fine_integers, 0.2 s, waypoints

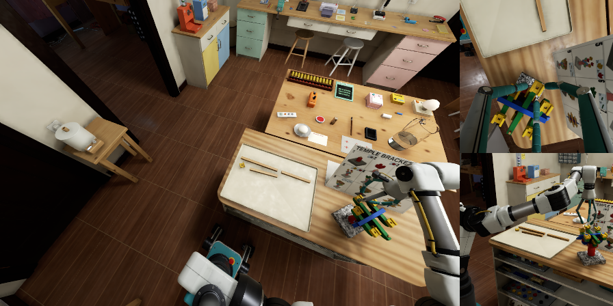R 664 -430 210, 0 0 -100, 79 -61 0, 42, tips 0 -28 199, 24 14 199, -24 14 199. Base. Camera 219 24 933, 41 25 -88, 50 -87 -1
66401,-42992,21014,28153,13901,13,4249,0,-2798,19930,2382,1352,19934,-2377,1397,19909,0,0,0

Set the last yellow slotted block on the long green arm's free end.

66373,-42998,21283,28175,13916,-50,4276,0,-2744,19933,2393,1370,19933,-2389,1416,19908,-1,9,0
